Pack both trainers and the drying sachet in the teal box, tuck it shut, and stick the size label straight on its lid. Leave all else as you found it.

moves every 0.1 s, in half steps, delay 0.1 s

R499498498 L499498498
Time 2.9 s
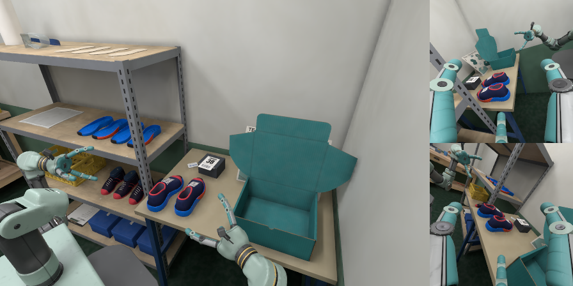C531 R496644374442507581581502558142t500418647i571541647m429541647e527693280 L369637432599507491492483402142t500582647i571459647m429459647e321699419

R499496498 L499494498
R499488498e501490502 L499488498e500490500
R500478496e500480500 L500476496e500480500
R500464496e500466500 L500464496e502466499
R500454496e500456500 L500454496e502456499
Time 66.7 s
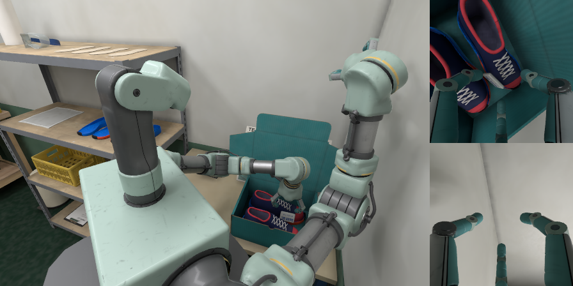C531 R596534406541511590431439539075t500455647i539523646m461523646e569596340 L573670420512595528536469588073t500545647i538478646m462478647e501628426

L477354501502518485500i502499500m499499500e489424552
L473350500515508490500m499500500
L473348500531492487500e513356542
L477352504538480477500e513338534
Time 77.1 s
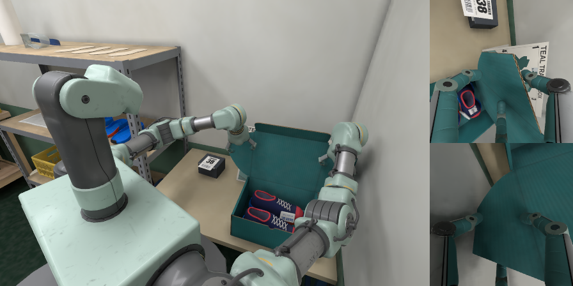C531 R617628428532579552457463583075t500455647i539523646m461523647e565607340 L527627462523580556495444582075t500545647i540477647m461477647e447600439

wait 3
R497496495
hold
hold
R492496493504512503500t500508500i493496500m507496500 L501494493496488493500
R488494490507524505500t500512500i490494500m510494500 L503494487492476484500
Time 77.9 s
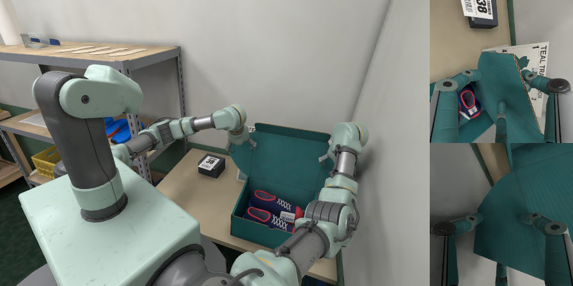C531 R617628427532579552457463583074t500455647i539523646m461523647e565608340 L527627462523580556495444582075t500545647i540477647m461477647e447600439

R486494489511534508500t500512500i490494500m510494500 L505492484491466478500
R486492489512538510500t500512500i490494500m510494500 L507492483489462474500
R487492491512538510500t500512500i490494500m510494500 L507492483489462474500
R489492492513538509500t500512500i490494500m499500500 L505490487489462474500
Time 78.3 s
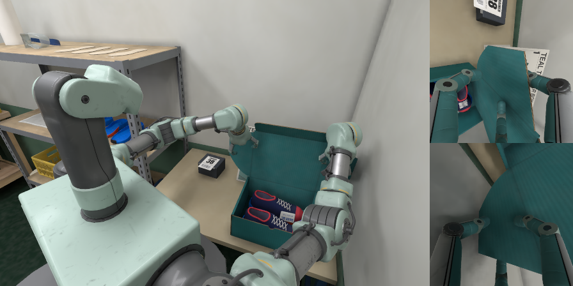C531 R616627426538578550475457587046t500470647i528515647m473516647e564611340 L529626460522580556473450582075t500545647i540477647m461477647e449599438

R492494488514538506500t500505500i490496500 L499492485489462474500
R496496482514538506500t500504500i494499500 L496492482488460472500
R497496477516538505500t500501499i498502499m502498499 L492492479488460472500m497503500
R496496473516536505500t500507497i491498496m512492496 L491490478490460471500
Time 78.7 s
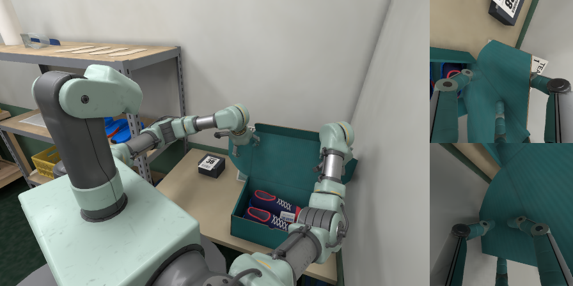C531 R615626424545576547496450586037t500479647i521508647m470519647e562614340 L529626458522580555449461577075t500546647i540477647m464474646e450598438

R493496472520536508500t500515493i481493490m522485491 L491490473492462475500
R489496474520536513500t500522489i472488483m530480484 L494492470493466477500m495504501
R485496474521534514500t500518490i477490485m526482484 L496490469492468479500
R480496477521534516500t500511494i485495492m520486488 L499490467492470479500t500499500m492504501
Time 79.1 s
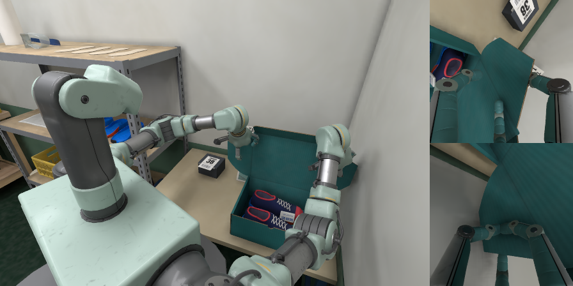C531 R615626420551574545516441579006t500493641i507500638m485512642e560620340 L528625454522580556430473566074t500546647i540477647m466475646e450597439

R475492477523532520500t500505498i492500498m510491494 L502492463494476483500m490504501
R473488478525528528500t500498502i499505503m502495500 L504492458496482487500t500498499m489504500
R470484479526526534500t500487505i511511508m495499505 L507494456498488492500m489503500
R467482478525524537500 L511494454497492495500
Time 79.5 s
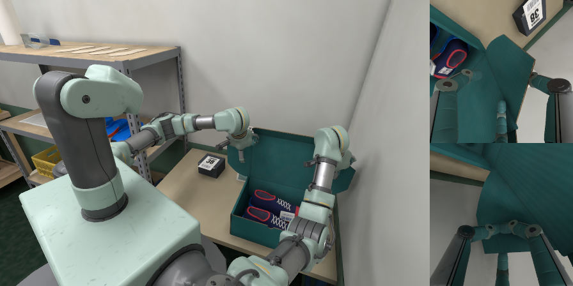C531 R611625417549575545536435567008t500490643i508500640m486512644e556624341 L529624449522580556420482557075t500547647i540477647m462480647e451594438

R463484480520520537500t500491503i511512507m497496503 L516494456498494496500
R463486483518514536500i509511505 L521496456t500497500m495499500e535498485
R460486486515508535500i506510504m502494499 L523498457t500498500i499501500m500497500e540500482
R457488490514504533500t500501500i504509503m505493498 L526498458t500495500i494504499m509500499e541502480
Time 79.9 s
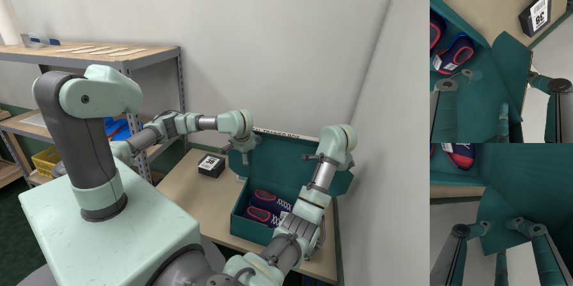C531 R606624414538578549557438555029t500479647i518508647m477513650e551625344 L531624442522580556418485555079t500547646i540477647m455480646e454591437

R460488495513502531500t500501500m508493496 L525498465t500490499i488507498m517504498
R466488499512502530500i500503500m510493496 L523496471t500484498i483510496m521509496
R475490499510500520500i497497499m511494495 Lt500499500i505497501m498497501
Ri497495498m513494495 L508500485
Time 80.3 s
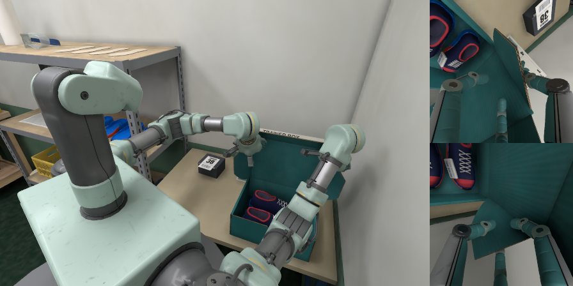C531 R600623413525580555568446549032t500480647i520515649m476511649e547624348 L535624438522580556417485554053t500541646i527485644m472485644e460590435

R489494501502498504500i497495498m513495494 Lt500505501
Rm513495494
hold
Rm511496495
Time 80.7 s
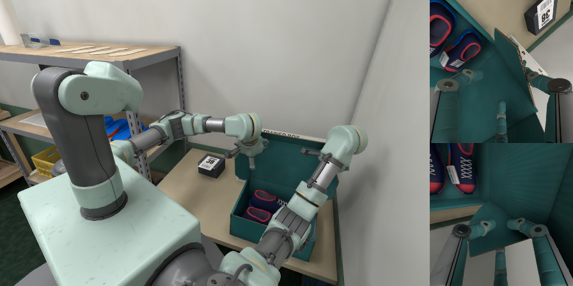C531 R599623413522580556570447548024t500480647i517510647m481508647e546624349 L536624437522580556418485555076t500549647i539478647m461478647e461590434

Rm511497496 Lt500497500
Lt500496499
Rm510498496 Lt500495499
hold
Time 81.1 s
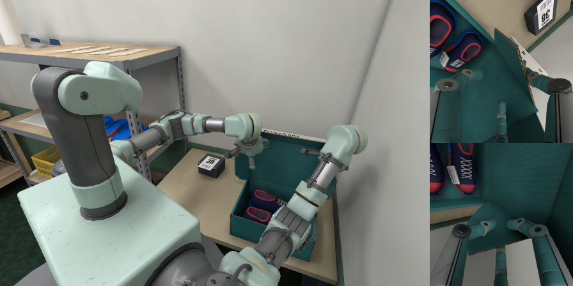C531 R599623413522580555570447548023t500480647i517510647m484508646e546624349 L536624437522580556418484555076t500548647i539478647m461478647e461590434

Lt500495500
R491494500502498499500m508498497 Lt500495500
R483502493509498496500m507498497 L501498493t500494500
R473512486516500492500 L506498490500502500500
R465522479524500490500 L511498486
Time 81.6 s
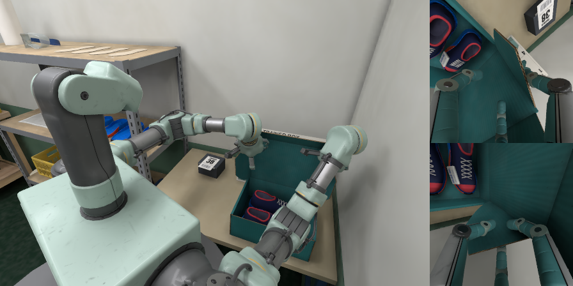C531 R599623413522580556570447548023t500480647i517510647m485510646e546625348 L536624437522580556418484555075t500547647i539478647m461478647e461590434

R459530476530500488500m505496497 L514498484502504499500t500495499
R457534472531500487500m504495498 L518498482t500494499
R457536472530500485500m503495498 L518498482
R463530474527500487500m502494498 L516498483
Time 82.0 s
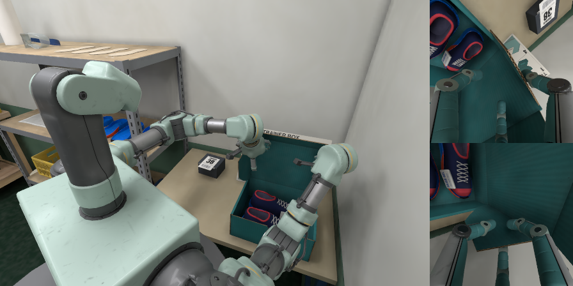C531 R594627410528569567567436538022t500480647i517510647m487512645e540639342 L538624435523580556418485556075t500546647i539478647m461478647e463590433

R466526477523500488500m501494499 L513498485500504500500
R479514484517500494500 Lt500494499
R487506491m501496499 L503496492500502500500
hold
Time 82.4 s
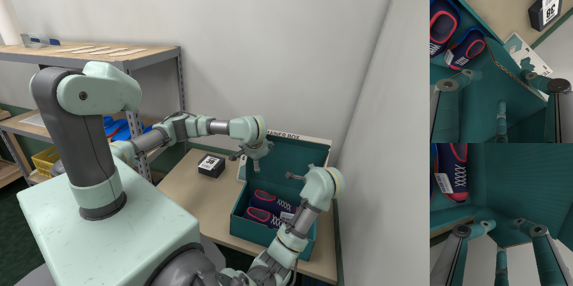C531 R588632407532557576562427528022t500480647i517510647m485509646e533652333 L540624433523580555419484557075t500546647i539478647m461478647e465591432

Rm501497499
hold
Rm501498500
Rt500509499m501501501
Rt500516492
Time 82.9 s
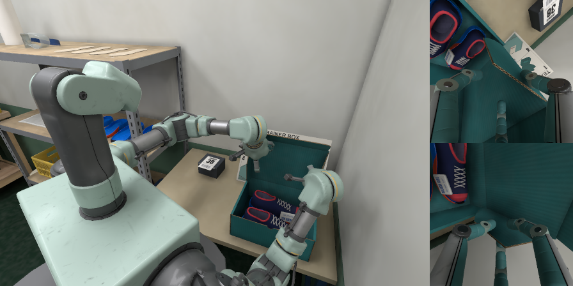C531 R588632407532555577562426527022t500480647i517510647m484508646e533652333 L540624433523580555419485557074t500545646i539478647m461478647e465591431

Rt500516491m509496495
Rt500515491m509495495 Lt500495500
Rt500511494
Rt500510495m507496497
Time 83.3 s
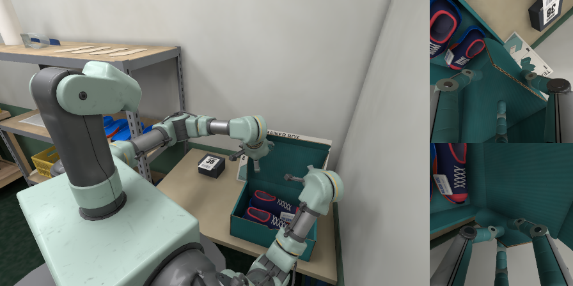C531 R588632407532555577562426527009t500499638i517510647m486509645e533653333 L540624433523580555419484557074t500545647i539478647m461478647e465591431

Rt500509495
Rt500509495
Rt500510494
Rt500508495
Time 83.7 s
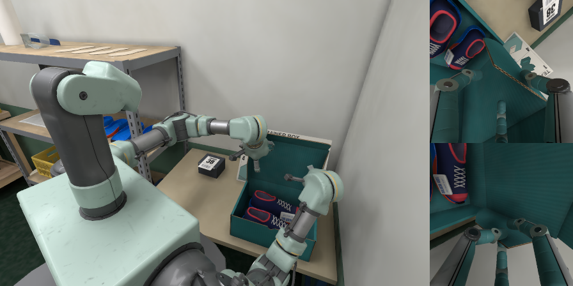C531 R588632407532555577562426527012t500504636i517510647m485510646e533653333 L540624433523580555419484557074t500545647i539478647m461478647e465590431

L500498496
hold
hold
hold
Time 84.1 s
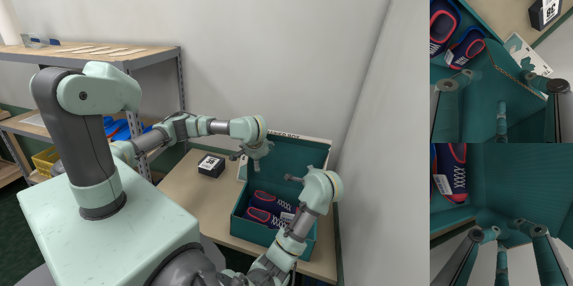C531 R588632407532555577562426527014t500507636i517510647m485510646e533653333 L540624433523580555419484557074t500545647i539478647m461478647e465590431

R497502490504498498500 L493510477505504502500t500499499i503498500m496498500
R496508484507498496500 L487522460511508504500t500506499i508495500m492495500
R494518474513500494500 L479538439516512505500t500507499m493496500
R494524470517500494500 L475544432519516506500t500506500
R492530466521500492500 L470552426521518507500t500503500e518522487
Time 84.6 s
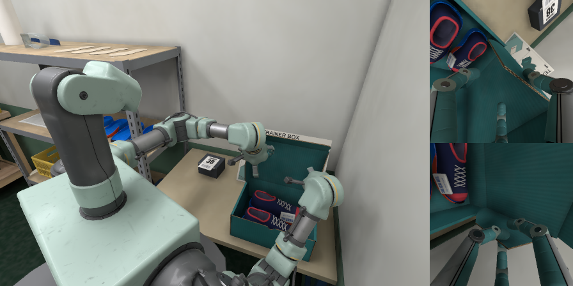C531 R588633405533553578561425526015t500507635i517510647m485511646e532655330 L539626430524578558421482558085t500550646i544475647m456475647e466591431

R491534464522500491500 L468554427521518507500e523508484
R491536464522500491500 L469550437518516509500e525496483
R490536467524500490500 L471540450515514508500e519490488
R492536470524500490500 L459522453512514512500t500497501
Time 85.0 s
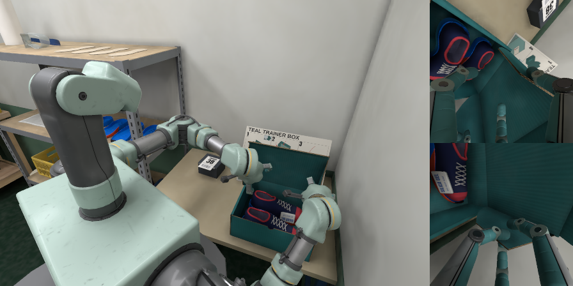C531 R587639400535541584557419516015t500508635i517510647m485511646e527664319 L534636417527571565428470563094t500557646i547473647m454473647e469591429

R493536472524500490500 L446506449511516513500e517448489
R493536472524500490500 L430496445511518517500t500496501e518424487
R493538472524498490500 L423494444509520518500t500498500
R494540474524498490500 L418500447508520521500
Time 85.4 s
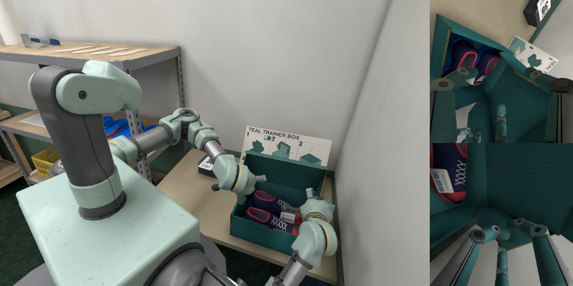C531 R586644395537527589552415504015t500508635i517510647m485511646e520670308 L527639409529568567437461567092t500554647i547473647m454473647e473583427

R496538478524500490500 L419502449509520522500t500501500
R496534482522500491500 L426506454508518521500t500501500
R496530484519500493500 L433508459507516519500e527474469
R497524486513500494500 L446506468504512513500e520484477
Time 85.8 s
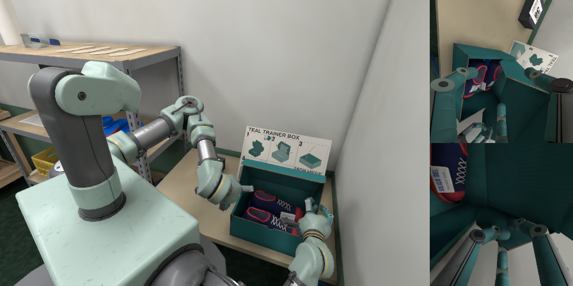C531 R586650392538514591548412494015t500508635i517510647m485512647e514674298 L516639402529568567449452571091t500554647i547473647m454473647e477572422

R497516490509500496500 L463502474503506510500e517490480
R497508495 L484488472499492507500e522478471
R496504497 L505470460494476505500e529460459
L524444441483460502500e528436448
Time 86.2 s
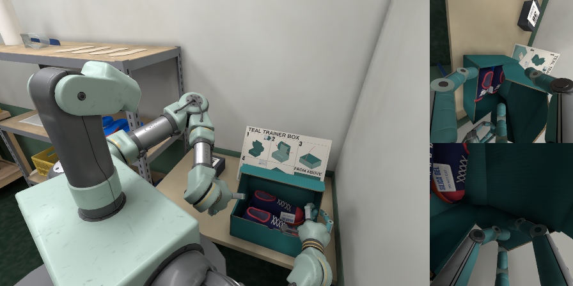C531 R586654390538506592545411487015t500508635i517510647m485512647e513675292 L507640396527569567457446572092t500554647i547473647m454473647e481568417

L539422425473450495500e521426447
L549408422464450482500e501430466
L556402432460454469500e485442487
L561406456462454459500e475456503
